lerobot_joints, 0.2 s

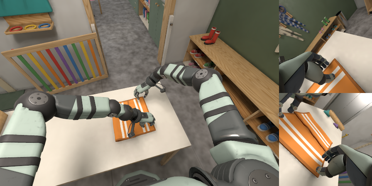R joints 90 25 48 55 15 -50 -118, 578 -154 47, 0 5 -100, 1 100 5, 29, tips 13 18 105, 18 60 105, 3 60 105, -10 61 102. L joints 94 3 56 95 16 1 -88, 388 -133 49, 1 -5 -100, -1 100 -5, 29, tips 13 -18 105, 18 -60 105, 3 -60 105, -11 -61 102. Torso joints 748. Base. Head -15 52. Camera 128 -21 694, 59 -16 -79, -26 -97 0
{"right_j1.pos": 90.4, "right_j2.pos": 24.5, "right_j3.pos": 47.6, "right_j4.pos": 54.6, "right_j5.pos": 15.4, "right_j6.pos": -49.9, "right_j7.pos": -117.7, "right_grip.pos": 36, "right_thumb_x.pos": 12.5, "right_thumb_y.pos": 18.5, "right_thumb_z.pos": 104.7, "right_index_x.pos": 17.9, "right_index_y.pos": 59.6, "right_index_z.pos": 105.0, "right_middle_x.pos": 3.4, "right_middle_y.pos": 60.3, "right_middle_z.pos": 104.8, "right_ring_x.pos": -10.0, "right_ring_y.pos": 61.3, "right_ring_z.pos": 102.1, "left_j1.pos": 93.7, "left_j2.pos": 2.5, "left_j3.pos": 55.5, "left_j4.pos": 94.7, "left_j5.pos": 15.8, "left_j6.pos": 1.4, "left_j7.pos": -88.2, "left_grip.pos": 36, "left_thumb_x.pos": 12.6, "left_thumb_y.pos": -18.1, "left_thumb_z.pos": 104.6, "left_index_x.pos": 17.5, "left_index_y.pos": -60.0, "left_index_z.pos": 105.5, "left_middle_x.pos": 3.3, "left_middle_y.pos": -60.2, "left_middle_z.pos": 105.1, "left_ring_x.pos": -10.8, "left_ring_y.pos": -60.7, "left_ring_z.pos": 101.7, "t1.pos": 747.8, "forward.pos": 0.0, "left.pos": 0.0, "turn_left.pos": 0.0, "pan.pos": -15.0, "tilt.pos": 52.0}

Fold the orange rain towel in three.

{"right_j1.pos": 88.3, "right_j2.pos": 22.7, "right_j3.pos": 47.7, "right_j4.pos": 51.4, "right_j5.pos": 14.4, "right_j6.pos": -50.5, "right_j7.pos": -117.4, "right_grip.pos": 36, "right_thumb_x.pos": 12.4, "right_thumb_y.pos": 18.6, "right_thumb_z.pos": 104.7, "right_index_x.pos": 17.9, "right_index_y.pos": 59.8, "right_index_z.pos": 105.0, "right_middle_x.pos": 3.4, "right_middle_y.pos": 60.4, "right_middle_z.pos": 104.8, "right_ring_x.pos": -10.0, "right_ring_y.pos": 61.2, "right_ring_z.pos": 102.1, "left_j1.pos": 91.6, "left_j2.pos": -2.1, "left_j3.pos": 55.5, "left_j4.pos": 89.9, "left_j5.pos": 15.9, "left_j6.pos": 1.4, "left_j7.pos": -87.3, "left_grip.pos": 36, "left_thumb_x.pos": 12.6, "left_thumb_y.pos": -18.8, "left_thumb_z.pos": 104.0, "left_index_x.pos": 17.5, "left_index_y.pos": -59.3, "left_index_z.pos": 105.0, "left_middle_x.pos": 3.4, "left_middle_y.pos": -60.3, "left_middle_z.pos": 105.2, "left_ring_x.pos": -10.9, "left_ring_y.pos": -60.6, "left_ring_z.pos": 101.7, "t1.pos": 747.9, "forward.pos": 0.0, "left.pos": 0.0, "turn_left.pos": 0.0, "pan.pos": -14.9, "tilt.pos": 52.0}
